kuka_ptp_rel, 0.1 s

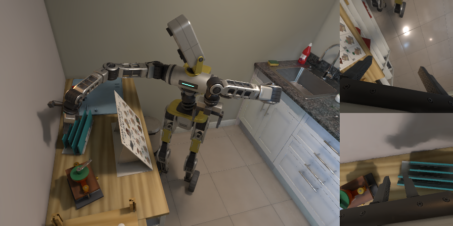R joints 104 45 -106 49 -96 78 52, 608 -487 218, 25 -28 -93, -75 -66 0, 31. L joints 131 44 -101 108 -57 98 -117, 365 171 343, 0 0 -100, 0 100 0, 110. Torso joints 479. Base. Camera 1159 232 1047, -72 -22 -66, -36 93 8

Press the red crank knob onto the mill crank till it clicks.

SET_base({forward 0.0, left 0.0, turn_left -0.29})
